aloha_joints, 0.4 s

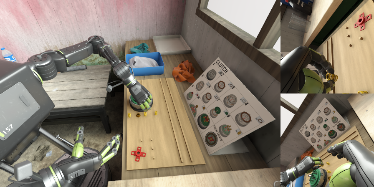R joints 34 23 -24 123 65 -62 87, 430 28 1077, -19 97 -11, 96 16 -24, 96, tips 15 -12 123, 21 106 124, 4 106 125, -13 107 122, -28 104 102. L joints 76 77 -83 117 61 -39 -2, 500 307 925, 38 20 -90, -68 73 -12, 8, tips 15 -35 124, 24 -59 125, 6 -57 125, -10 -42 58, -21 -41 52. Torso joints 382. Base. Camera 648 -151 1477, -26 68 -69, 95 32 -4
[1.320, 1.351, -1.444, 2.047, 1.070, -0.688, -0.042, 0.09, 0.015, -0.035, 0.124, 0.024, -0.059, 0.125, 0.006, -0.057, 0.125, -0.010, -0.042, 0.058, -0.021, -0.041, 0.052, 0.594, 0.402, -0.424, 2.149, 1.135, -1.078, 1.520, 1.00, 0.015, -0.012, 0.123, 0.021, 0.106, 0.124, 0.004, 0.106, 0.125, -0.013, 0.107, 0.122, -0.028, 0.104, 0.102, 0.382, 0.000, 0.000, 0.000]

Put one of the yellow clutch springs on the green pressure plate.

[1.338, 1.629, -1.406, 2.119, 1.403, -0.651, -0.382, 0.00, 0.016, -0.040, 0.122, 0.023, -0.054, 0.124, 0.006, -0.056, 0.125, -0.010, -0.042, 0.058, -0.021, -0.042, 0.052, 0.594, 0.402, -0.424, 2.147, 1.136, -1.077, 1.518, 1.00, 0.015, -0.012, 0.123, 0.021, 0.106, 0.124, 0.004, 0.106, 0.125, -0.013, 0.107, 0.122, -0.028, 0.104, 0.102, 0.382, 0.000, 0.000, 0.000]
